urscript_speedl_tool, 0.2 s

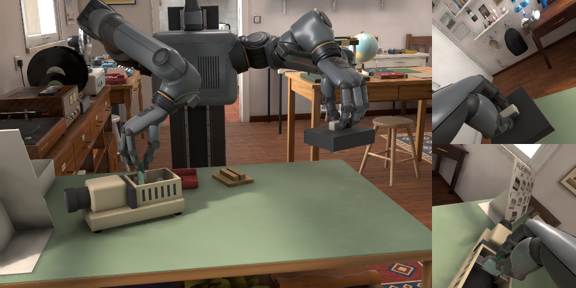R -182 324 1041, -6 100 -4, -91 -7 -40, 1, tips 17 37 124, 24 54 125, 6 56 124, -13 49 121. L 255 221 974, 3 100 -6, -45 7 89, 13, tips 16 -33 124, 25 -62 124, 6 -63 124, -13 -57 121. Base. Camera 452, -1 26 96, 100 3 0

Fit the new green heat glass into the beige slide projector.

speedl(in_tool([-0.004, -0.001, 0.026, 0.00, 0.00, 0.00]), a=5) # right
rq_move(255) # right
set_thumb([0.000, 0.000, 0.000]) # right
set_index([0.000, 0.000, 0.000]) # right
set_middle([0.000, 0.000, 0.000]) # right
set_ring([0.000, 0.000, 0.000]) # right
speedl(in_tool([0.000, 0.000, 0.000, 0.00, 0.00, 0.00]), a=5) # left
rq_move(254) # left
set_thumb([0.005, -0.003, -0.001]) # left
set_index([0.000, 0.000, 0.000]) # left
set_middle([0.000, 0.000, 0.000]) # left
set_ring([0.000, 0.000, 0.000]) # left
set_base([0.000, 0.000, 0.00])
